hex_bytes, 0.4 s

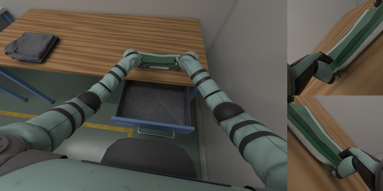R 201 567 528, 0 99 11, 5 -11 99, 8, tips 14 35 100, 17 54 104, 4 57 103. L -34 566 547, 2 99 11, -14 11 -98, 10, tips 15 -34 100, 17 -54 103, 3 -58 103. Base. Head 8 55. Camera 1384, -1 87 49, 100 1 0

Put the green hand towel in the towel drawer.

7FC8257FF7EC8037FFFFF8018287F38047BE7E67FF7C77F07FF7D47FF80C801802FFF8037BC7E980284E7E68058597F3800800800800800
